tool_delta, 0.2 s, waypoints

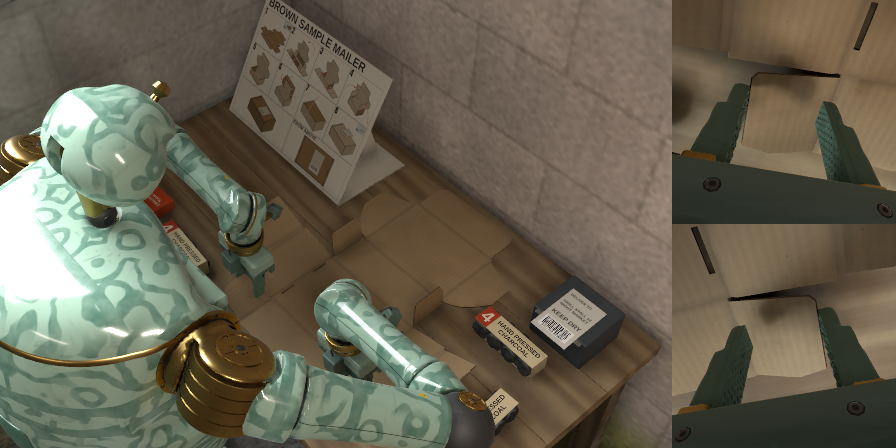R -14 1239 742, 6 100 -6, 65 -8 -75, 50. L -214 1240 974, -6 100 6, 64 9 -76, 51. Base. Camera 1283, -3 74 67, 100 4 0

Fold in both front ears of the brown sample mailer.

R500512514513500500510 L499488515486500500499 B500500500
